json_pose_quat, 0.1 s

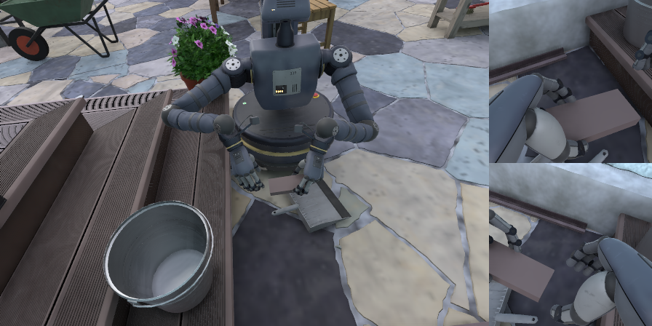R 547 -169 355, -5 43 -90, 100 3 -4, 61, tips 15 8 125, 21 84 126, 4 84 125, -12 84 122, -27 85 109. L 555 -39 315, -10 -49 -86, -99 5 9, 54, tips 14 -12 125, 23 -81 125, 6 -80 125, -10 -42 56, -22 -41 51. Camera 1134 -191 1044, -69 -3 -72, 5 99 -9
{"right": {"position": [0.547, -0.169, 0.355], "rotation": [0.170, -0.684, -0.695, -0.139], "gripper": 0.061, "thumb": [0.015, 0.008, 0.125], "index": [0.021, 0.084, 0.126], "middle": [0.004, 0.084, 0.125], "ring": [-0.012, 0.084, 0.122], "little": [-0.027, 0.085, 0.109]}, "left": {"position": [0.555, -0.039, 0.315], "rotation": [0.217, 0.673, -0.692, 0.145], "gripper": 0.054, "thumb": [0.014, -0.012, 0.125], "index": [0.023, -0.081, 0.125], "middle": [0.006, -0.080, 0.125], "ring": [-0.010, -0.042, 0.056], "little": [-0.022, -0.041, 0.051]}}

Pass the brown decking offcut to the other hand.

{"right": {"position": [0.542, -0.157, 0.318], "rotation": [0.144, -0.652, -0.729, -0.154], "gripper": 0.057, "thumb": [0.015, 0.011, 0.125], "index": [0.021, 0.083, 0.126], "middle": [0.004, 0.083, 0.125], "ring": [-0.012, 0.083, 0.122]}, "left": {"position": [0.569, 0.003, 0.292], "rotation": [0.212, 0.670, -0.696, 0.146], "gripper": 0.039, "thumb": [0.017, -0.047, 0.116], "index": [0.023, -0.062, 0.122], "middle": [0.005, -0.063, 0.120], "ring": [-0.010, -0.042, 0.057], "little": [-0.021, -0.041, 0.051]}}
